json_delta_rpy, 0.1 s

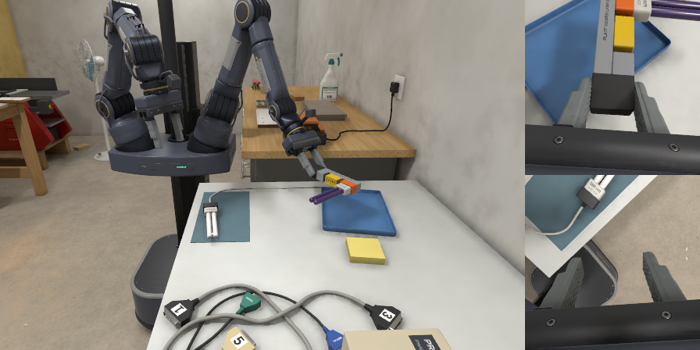R 467 121 215, 8 17 -98, 83 -55 -3, 60. L 384 526 102, 59 46 -67, 62 -78 1, 39. Camera 1281 384 479, -91 -2 -40, -2 100 1

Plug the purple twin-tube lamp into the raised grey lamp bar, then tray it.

{"left": {"position": {"x": -1.5, "y": 7.2, "z": -1.0}, "rotation": {"roll": -0.1, "pitch": 0.0, "yaw": 3.2}, "grip": 0.00}}
